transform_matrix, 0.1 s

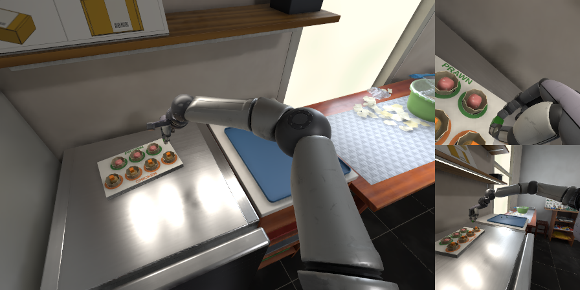R 660 -63 89, -1 25 -97, 100 4 0, 3, tips 13 27 104, 13 49 105, 5 37 59, -8 34 52. Base. Camera 127 -33 562, 65 -27 -71, -38 -92 0
matrix: -0.042 0.999 -0.012 0.660 0.966 0.044 0.255 -0.063 0.255 -0.001 -0.967 0.089; gripper: 0.003; thumb: 0.013 0.027 0.104; index: 0.013 0.049 0.105; middle: 0.005 0.037 0.059; ring: -0.008 0.034 0.052
base: 0.000 0.000 0.000

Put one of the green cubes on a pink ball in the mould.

matrix: -0.076 0.997 -0.022 0.667 0.964 0.079 0.255 0.012 0.256 -0.002 -0.967 0.091; gripper: 0.000; thumb: 0.013 0.030 0.103; index: 0.014 0.046 0.104; middle: 0.005 0.037 0.058
